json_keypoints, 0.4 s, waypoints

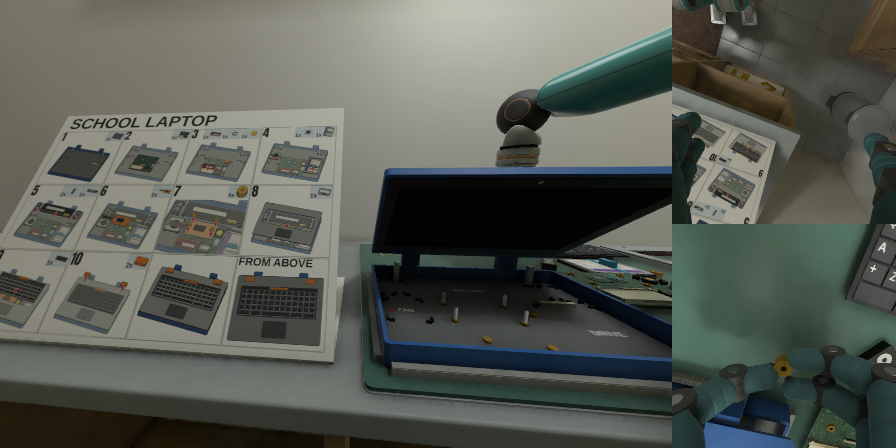R 498 -431 46, -1 0 -100, 0 -100 0, 4, tips 0 -13 129, 12 11 131, -12 6 129. L 366 343 241, 0 0 -100, 1 100 0, 126, tips 0 75 145, 12 -74 147, -12 -74 147. Base. Camera 188 -24 165, 95 -25 -18, -25 -97 0
{"right": {"points": [498.9, -430.6, 165.7, 498.2, -419.2, 45.7, 498.1, -443.0, 45.8], "thumb": [0.0, -12.7, 129.1], "index": [11.5, 10.9, 130.7], "middle": [-11.5, 5.7, 129.5]}, "left": {"points": [365.5, 343.2, 361.5, 366.3, 415.9, 241.2, 365.6, 269.8, 241.7], "thumb": [0.0, 75.1, 145.5], "index": [11.5, -74.0, 146.6], "middle": [-11.5, -74.0, 146.6]}, "base": [0.0, 0.0, 0.000]}

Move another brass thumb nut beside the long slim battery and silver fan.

{"right": {"points": [467.3, -515.1, 166.4, 463.2, -507.1, 46.3, 469.7, -526.2, 46.5], "thumb": [0.0, -10.7, 128.1], "index": [11.5, 7.3, 129.1], "middle": [-11.5, 5.6, 129.5]}, "left": {"points": [365.5, 343.2, 361.5, 366.4, 416.0, 241.3, 365.6, 269.9, 241.6]}, "base": [0.0, -0.2, 0.000]}
